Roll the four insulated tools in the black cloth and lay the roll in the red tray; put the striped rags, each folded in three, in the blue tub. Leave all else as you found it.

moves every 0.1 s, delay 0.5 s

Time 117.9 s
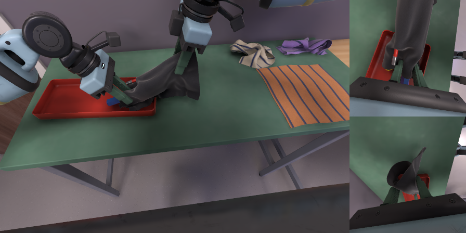C556 R499565342471596504510507401038e583510305 L466584331547588506512500401026e383552278 E493556

R499500500500500500495
R500500500 L500500500
R500500500500500500495
hold
R500500500500500500495
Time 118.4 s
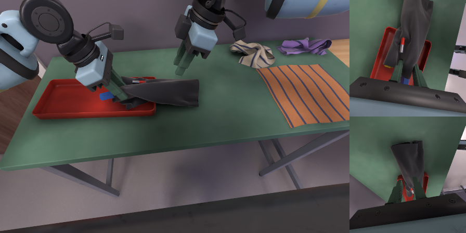C556 R499567342461592500511504401028e588516305 L463581331537593504511500401026e385547281 E493556

hold
R500500500500500500497
hold
R500500500500500500497
hold
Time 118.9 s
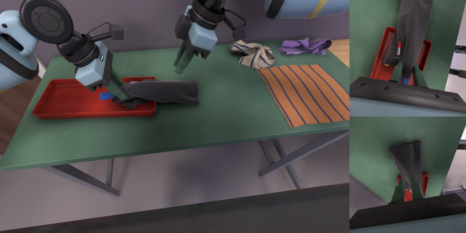C556 R499567342461592500511504401013e588516305 L463581331537593505512500401026e385547281 E493556

R500500500500500500497
hold
hold
hold
hold
